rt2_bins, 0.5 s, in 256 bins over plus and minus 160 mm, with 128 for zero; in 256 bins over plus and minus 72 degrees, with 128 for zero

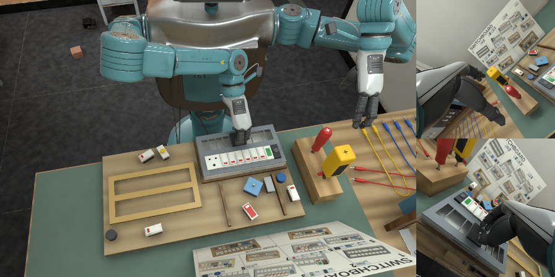R 383 60 101, 0 0 -100, 99 10 0, 19, tips 15 30 124, 21 63 125, 4 64 125. L 431 309 279, 0 0 -100, -100 0 0, 96, tips 15 12 123, 21 -106 124, 4 -106 125. Camera 842 -78 854, -51 5 -86, 9 100 0

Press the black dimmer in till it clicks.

0 128 128 112 128 128 128 205 128 124 129 128 131 130 127 130 128 128 128 128 128 128 128 0 128 128 128 128 128 128 128 128 128
